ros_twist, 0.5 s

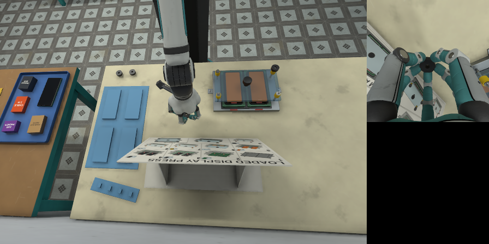R 613 48 75, 0 -1 -100, -5 100 -1, 23, tips 0 -20 146, 20 -6 146, 11 15 146, -12 16 146, -19 -6 147. Base. Camera 930 109 739, -39 -10 -92, -3 99 -10

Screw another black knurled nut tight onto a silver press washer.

twist: {linear: {x: -0.061, y: 0.087, z: 0.052}, angular: {x: 0.01, y: 0.00, z: 0.72}}
gripper: {position: 0.008}
thumb: {thumb_x: 0.000, thumb_y: 0.000, thumb_z: 0.000}
index: {index_x: 0.000, index_y: 0.000, index_z: 0.000}
middle: {middle_x: 0.000, middle_y: 0.000, middle_z: 0.000}
ring: {ring_x: 0.000, ring_y: 0.000, ring_z: 0.000}
little: {little_x: 0.000, little_y: 0.000, little_z: 0.000}
cmd_vel: {linear: {x: 0.000, y: 0.000}, angular: {z: 0.000}}
